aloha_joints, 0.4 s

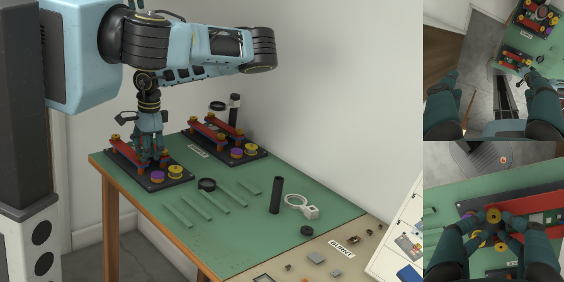R joints 83 32 -119 124 -115 67 -137, 296 -83 70, 0 0 -100, 55 84 0, 21, tips 19 -18 131, 19 19 131, -19 15 131, -19 -16 131. L joints 128 36 -97 104 -57 97 -22, 398 108 438, 0 0 -100, 0 -100 0, 112, tips 19 66 131, 19 -66 131, -19 -66 131, -19 66 131. Torso joints 754. Base. Camera -737 -825 759, 79 42 -45, 50 -86 8
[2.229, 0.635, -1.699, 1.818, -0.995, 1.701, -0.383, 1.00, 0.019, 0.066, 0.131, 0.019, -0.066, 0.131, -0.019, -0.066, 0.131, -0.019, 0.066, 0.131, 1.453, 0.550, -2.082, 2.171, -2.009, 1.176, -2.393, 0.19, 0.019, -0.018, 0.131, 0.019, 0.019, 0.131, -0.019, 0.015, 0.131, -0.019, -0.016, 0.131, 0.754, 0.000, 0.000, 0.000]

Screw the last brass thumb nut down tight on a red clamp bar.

[2.228, 0.635, -1.699, 1.818, -0.995, 1.701, -0.383, 1.00, 0.019, 0.066, 0.131, 0.019, -0.066, 0.131, -0.019, -0.066, 0.131, -0.019, 0.066, 0.131, 1.404, 0.590, -2.043, 2.192, -2.040, 1.215, -2.050, 0.03, 0.018, -0.001, 0.123, 0.019, -0.007, 0.119, -0.019, -0.008, 0.119, -0.019, 0.006, 0.121, 0.754, 0.000, 0.000, 0.000]
